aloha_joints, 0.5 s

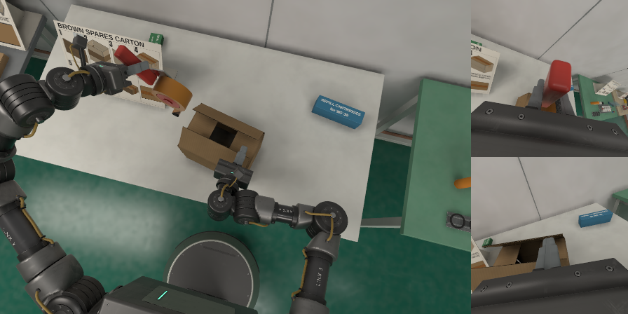R joints 69 11 -89 114 0 -109 -89, 579 -11 305, 93 -10 -36, -11 -99 -1, 0. L joints 106 54 -74 94 -62 -1 -42, 675 302 532, 72 -43 -54, -16 -87 47, 22. Torso joints 790. Base. Camera 346 -52 1271, 21 6 -98, 27 -96 0
[1.856, 0.937, -1.293, 1.649, -1.089, -0.013, -0.726, 0.20, 1.200, 0.187, -1.549, 1.993, 0.006, -1.902, -1.551, 0.00, 0.790, 0.000, 0.000, 0.000]

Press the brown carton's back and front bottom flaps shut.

[1.863, 0.880, -1.292, 1.694, -1.107, -0.072, -0.663, 0.00, 1.205, 0.023, -1.519, 1.588, -0.015, -1.692, -1.560, 0.00, 0.790, 0.000, 0.000, 0.000]
